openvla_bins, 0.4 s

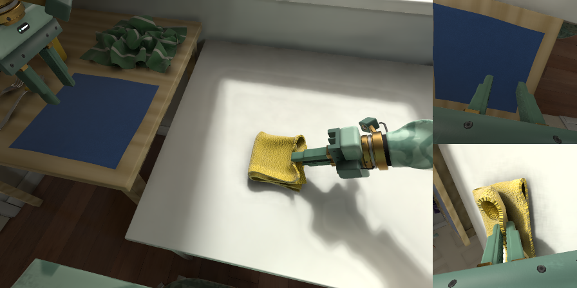R 183 33 467, -76 15 64, 59 58 57, 7. L -275 -97 365, 0 55 84, -20 82 -54, 36. Base. Head 12 57. Camera 447, 0 -54 -84

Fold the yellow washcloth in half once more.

128 127 127 128 128 128 56 128 128 128 128 128 128 84 128 128 128 128 128
